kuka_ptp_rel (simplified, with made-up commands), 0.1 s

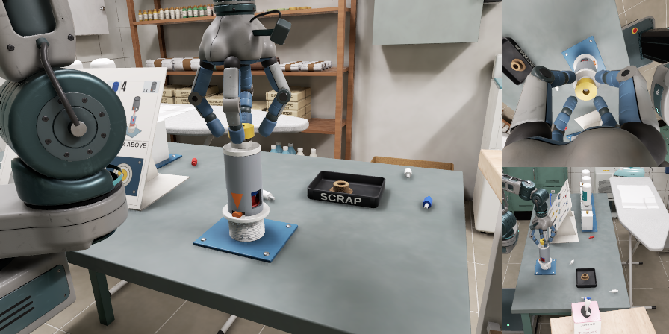R joints 54 -33 -15 123 0 72 -132, 392 -224 192, 0 0 -100, -36 93 0, 52, tips 0 -36 157, 36 0 157, 0 36 157, -36 0 157. Torso joints 576. Base. Camera -99 -521 328, 82 47 -33, 48 -87 -5

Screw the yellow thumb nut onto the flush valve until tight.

PTP_REL {A1 1.66, A2 -2.55, A3 0.71, A4 -0.82, A5 0.14, A6 0.16, A7 -11.76}
GRIP(52.6)
